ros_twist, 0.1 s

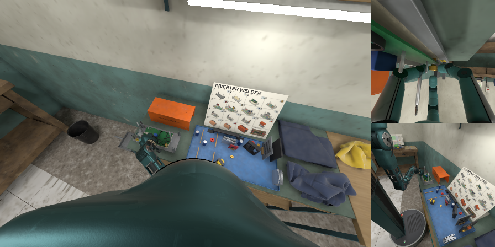R 390 358 46, 40 72 -56, -68 64 34, 21, tips 0 -19 152, 17 10 152, -15 8 152. Base. Camera 97 13 764, 53 10 -84, 19 -98 0

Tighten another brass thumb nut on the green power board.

twist: {linear: {x: 0.003, y: 0.000, z: 0.002}, angular: {x: 0.01, y: -0.02, z: -0.13}}
gripper: {position: 0.000}
thumb: {thumb_x: 0.000, thumb_y: 0.078, thumb_z: -0.039}
index: {index_x: -0.092, index_y: -0.053, index_z: -0.059}
middle: {middle_x: 0.095, middle_y: -0.053, middle_z: -0.056}
cmd_vel: {linear: {x: 0.000, y: 0.000}, angular: {z: 0.00}}
